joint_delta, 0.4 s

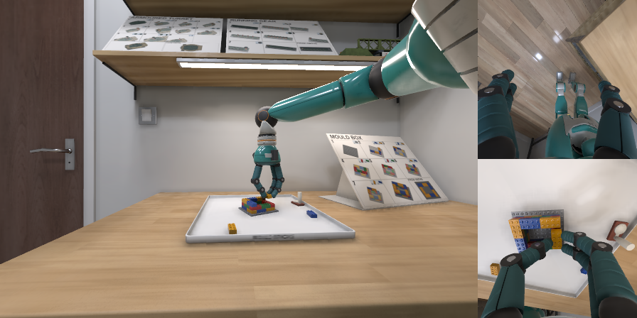R joints 90 107 -71 102 103 -80 127, 442 -488 56, -1 -1 -100, -34 -94 2, 12, tips 0 -15 145, 12 14 146, -12 13 146. L joints 138 69 -84 103 -63 95 -26, 470 156 219, 0 0 -100, 0 -100 0, 126, tips 0 75 145, 12 -74 147, -12 -74 147. Torso joints 384. Base. Head -46 0. Camera 158 -65 161, 70 -72 0, -72 -70 0

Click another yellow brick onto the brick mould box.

R491495495501495514502488t500506498i500495498m500495498 B500500500 E501500
